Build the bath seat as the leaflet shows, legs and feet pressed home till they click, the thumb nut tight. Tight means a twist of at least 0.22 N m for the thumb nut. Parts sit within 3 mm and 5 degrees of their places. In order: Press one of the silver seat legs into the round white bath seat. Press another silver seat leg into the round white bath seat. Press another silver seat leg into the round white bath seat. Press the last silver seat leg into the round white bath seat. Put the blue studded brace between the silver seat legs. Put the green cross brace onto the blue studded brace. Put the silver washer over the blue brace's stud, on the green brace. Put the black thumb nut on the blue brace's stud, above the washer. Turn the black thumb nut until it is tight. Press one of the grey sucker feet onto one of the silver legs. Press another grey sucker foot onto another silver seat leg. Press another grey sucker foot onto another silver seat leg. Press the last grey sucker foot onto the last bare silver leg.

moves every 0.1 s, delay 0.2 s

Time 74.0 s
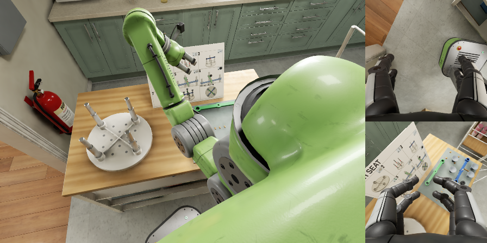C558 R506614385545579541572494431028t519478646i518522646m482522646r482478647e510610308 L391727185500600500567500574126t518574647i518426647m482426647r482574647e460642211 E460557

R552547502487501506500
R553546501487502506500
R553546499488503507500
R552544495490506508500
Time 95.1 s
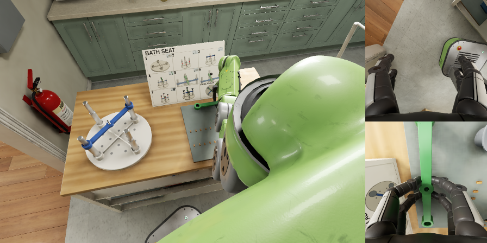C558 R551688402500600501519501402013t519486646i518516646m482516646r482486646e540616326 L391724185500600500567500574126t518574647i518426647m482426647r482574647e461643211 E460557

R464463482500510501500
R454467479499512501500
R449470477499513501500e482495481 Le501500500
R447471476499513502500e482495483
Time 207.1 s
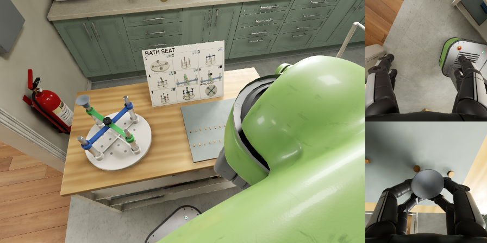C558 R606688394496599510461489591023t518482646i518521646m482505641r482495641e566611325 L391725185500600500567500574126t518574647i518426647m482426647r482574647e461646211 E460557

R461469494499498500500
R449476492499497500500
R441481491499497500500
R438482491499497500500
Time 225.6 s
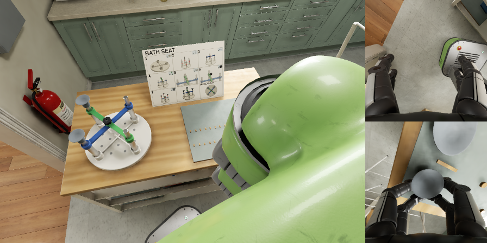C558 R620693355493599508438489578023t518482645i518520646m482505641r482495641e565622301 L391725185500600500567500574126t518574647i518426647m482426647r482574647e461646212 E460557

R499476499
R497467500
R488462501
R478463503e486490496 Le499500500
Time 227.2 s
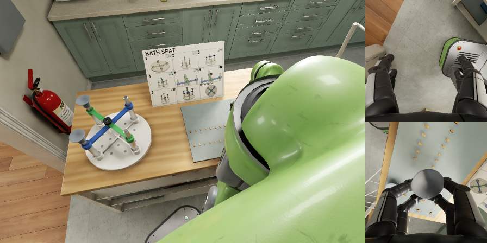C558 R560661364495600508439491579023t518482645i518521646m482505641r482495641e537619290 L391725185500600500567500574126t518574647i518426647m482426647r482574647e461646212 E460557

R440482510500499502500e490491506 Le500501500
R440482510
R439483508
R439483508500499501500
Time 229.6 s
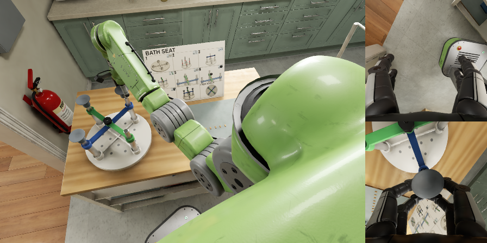C558 R444639376493599508438490578023t518482645i518521646m482505641r482495641e495603316 L391725185500600500567500574126t518574647i518426647m482426647r482574647e462646212 E460557

R502499499
R503499499
hold
hold
R501500500
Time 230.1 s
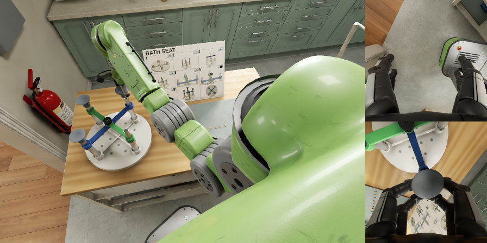C558 R444639376493599508438489578023t518482645i518521646m482505641r482495641e495603316 L391725185500600500567500574126t518574647i518426647m482426647r482574647e462646212 E460557

Rt501527487i499459477m500477485r500523485
R501500500
R502502500
R502503501500500501500
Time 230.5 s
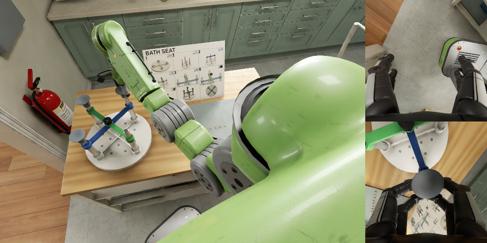C558 R444639376493599508438489578023t519482645i518520646m482505641r482495641e495603316 L391725185500600500567500574126t518574647i518426647m482426647r482574647e462646212 E460557

R502504501
R502504501
R501504500
R501504499
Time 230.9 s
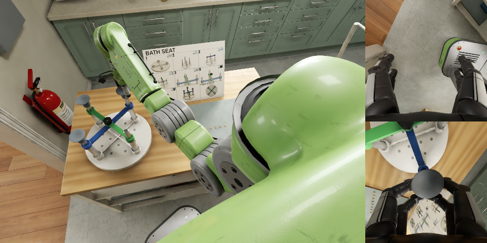C558 R444641377493599508438489578023t519482645i518520646m482505641r482495641e496604316 L391725185500600500567500574126t518574647i518426647m482426647r482574647e462646212 E460557

R501504499
R501505499
R501505499
R501504499
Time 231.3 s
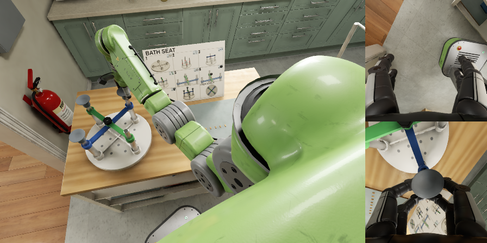C558 R444643377493599508438489578023t519482645i518520646m482505641r482495641e496606316 L391725185500600500567500574126t518574647i518426647m482426647r482574647e462646212 E460557

R501504500
R501505500
R501505499
R501504499
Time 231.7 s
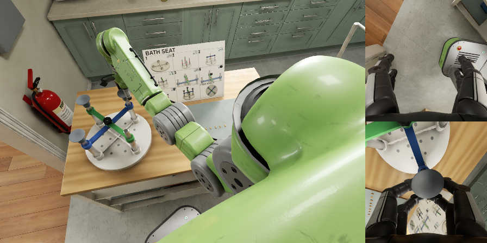C558 R444645377493599508438489578023t519482645i518520646m482505641r482495641e496607316 L391725185500600500567500574126t518574647i518426647m482426647r482574647e462646212 E460557

R501504499
R501505499
R501505499
R502507500
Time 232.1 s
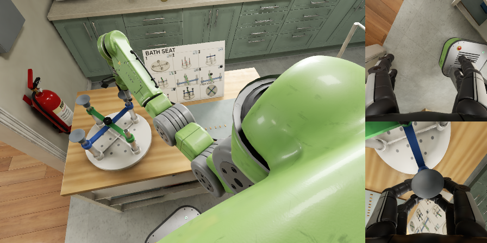C558 R444647377493599508438489578023t519482645i518520646m482505641r482495641e496608316 L391725185500600500567500574126t518574647i518426647m482426647r482574647e462646212 E460557

R501508500499500500500
R501510500
R501512500
R501500501500500500500
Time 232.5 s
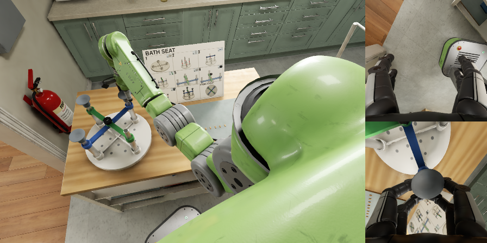C557 R444647378492599508438489578022t519482645i518520645m482505641r482495641e496609317 L391725186500600500567500574126t518574647i518426647m482426647r482574647e461646212 E460557

R501500500t499528486i500460478
hold
hold
hold
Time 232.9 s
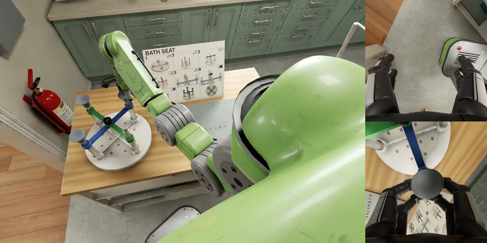C558 R444647377491599507438489578022t519482645i518520645m482505641r482495641e496609316 L391725185500600500567500574126t518574647i518426647m482426647r482574647e462646212 E460557

hold
R501499500500500499500
R501498499
R501498499
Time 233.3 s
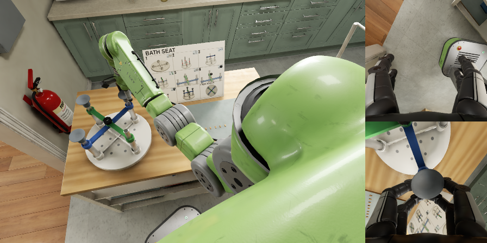C558 R444647377492599508438489578022t518482645i518520645m482505641r482495641e496609316 L391725185500600500567500574126t518574647i518426647m482426647r482574647e462646212 E460557

hold
hold
hold
R501498500
hold
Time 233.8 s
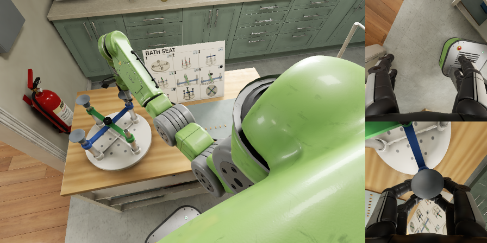C558 R444647377492599508438489578022t518482645i518520645m482505641r482495641e497608316 L391725185500600500567500574126t518574647i518426647m482426647r482574647e462646212 E460557

hold
R501499499t500522491i499468486m500482490r500518490
R501500499t500508498i500488497m500494497r500506497
Rt500499500i500500501m500501500r500499500
Rt500499500i500501500
Rt500499500i500501500m500501500r500499500
Rt500498499i500501499m500502500r500498500
Rt500494499i500505499m500508501r500492501
Rt500487500i500513499m500519503r500480503
Rt500483501i500516500m500525504r500474504
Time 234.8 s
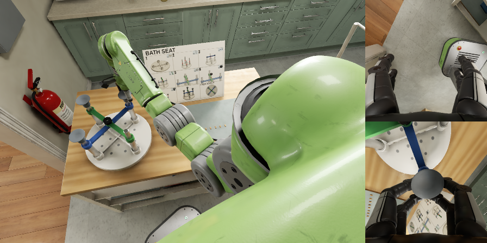C558 R444647377492599508438489578028t518479646i518523646m482508642r482492642e496608316 L391725185500600500567500574126t518574647i518426647m482426647r482574647e462646212 E460557

Rt500484501i500516501m500525503r500475503
Rt500492501i500509501m500517502r500483502
Ri500503501m500510501
hold
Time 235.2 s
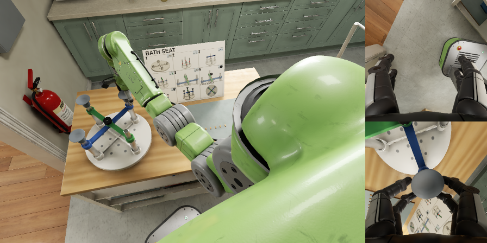C558 R444647377492599508438489578061t518461646i518538646m482531646r482468646e496608316 L391725185500600500567500574126t518574647i518426647m482426647r482574647e462646212 E460557

Rr500498500
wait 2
R501494500
R502487500
R502476499
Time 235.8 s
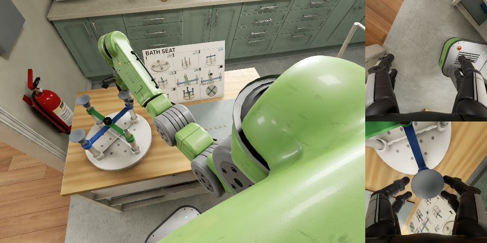C558 R444647377492599508438489578066t518459647i518541647m482541647r482459647e496608316 L391725185500600500567500574126t518574647i518426647m482426647r482574647e462646212 E460557

R505468499500499500500
R514467500500495500500
R526473501500489500500
R542486502500483500500
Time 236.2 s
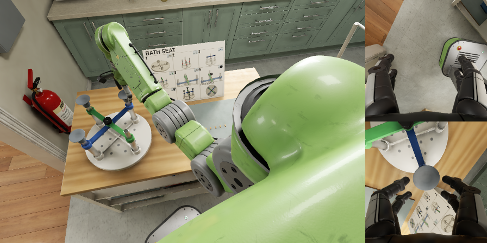C558 R446637377492599508437489577066t518459647i518541647m482541647r482459647e497602317 L391725185500600500567500574126t518574647i518426647m482426647r482574647e462646212 E460557

R555498503500478500500
R563506503499474500500
R566508503500473500500
R566509503500472500500
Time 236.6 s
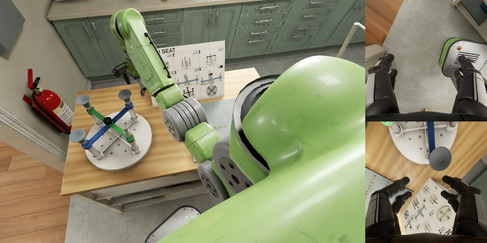C558 R460632378490599507422488562066t518459647i518541647m482541647r482459647e506601315 L391725185500600500567500574126t518574647i518426647m482426647r482574647e462646212 E460557

R566509503500472500500
R565510502500472500500e526499494
R564511499500473500500e524503494
R564514495500473499500e522506491
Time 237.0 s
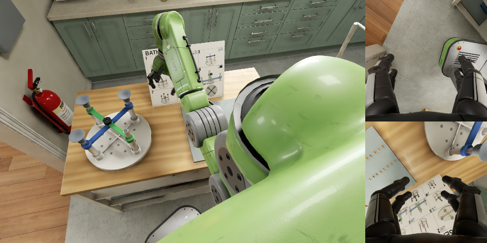C558 R487635379487599503405487527066t518459647i518541647m482541647r482459647e519601310 L391725185500600500567500574126t518574647i518426647m482426647r482574647e461646212 E460557

R563516490501473498500e520508488
R561518485501473498500e518510484
R560520481501473498500e516513484 Le500501500
R560521479501473498500e515511482
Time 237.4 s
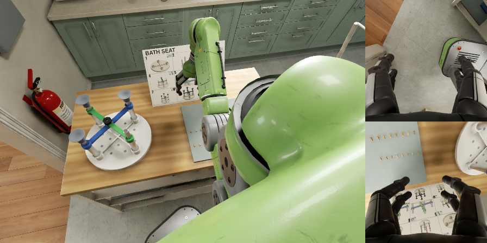C558 R516641377487599498402487484066t518459647i518541647m482541647r482459647e530604304 L391724185500600500567500574126t518574647i518426647m482426647r482574647e461646212 E460557

R560522479501472498500e513511484 Le500498500
R559522479501472498500e512509486
R559522478500472498500e511509488
R559523478500472498500e511507490
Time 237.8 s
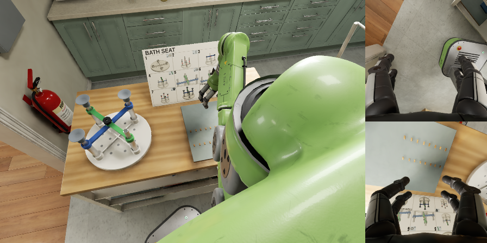C558 R537648370489599496413489452066t518459647i518541647m482541647r482459647e535608299 L391724185500600500567500574126t518574647i518426647m482426647r482574647e461646212 E460557

R559523477500472498500e511509493 Le500500500
R559522477500473498500e511507495
R558523477499473498500e512505497
R557523478499473498500e512504498
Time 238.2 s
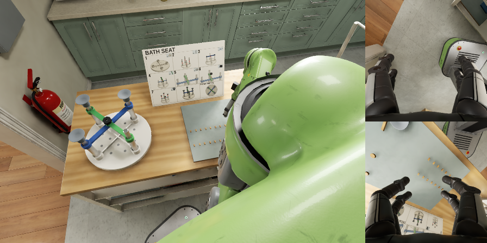C558 R561657361493599493439490422066t518459647i518541647m482541647r482459647e539611295 L391724185500600500567500574126t518574647i518426647m482426647r482574647e461646212 E460557

R554524479500474498500
R546522483500478498500
R534521487500483498500
R521516492500490499500
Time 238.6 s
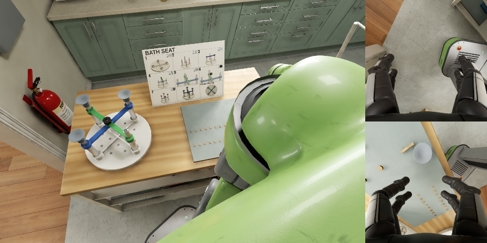C558 R584667353497599490472490405066t518459647i518541647m482541647r482459647e545613294 L391724185500600500567500574126t518574647i518426647m482426647r482574647e461646212 E460557

R510512495500495499500
hold
hold
hold
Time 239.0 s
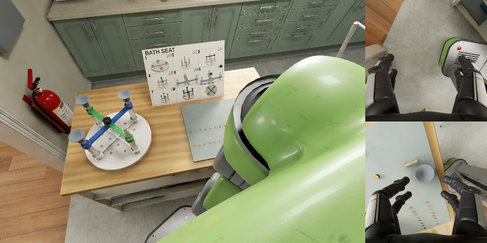C558 R594674349499599490488490401066t518459647i518541647m482541647r482459647e548615295 L391724185500600500567500574126t518574647i518426647m482426647r482574647e461646212 E460557

R500500499
hold
R500500499
hold
hold
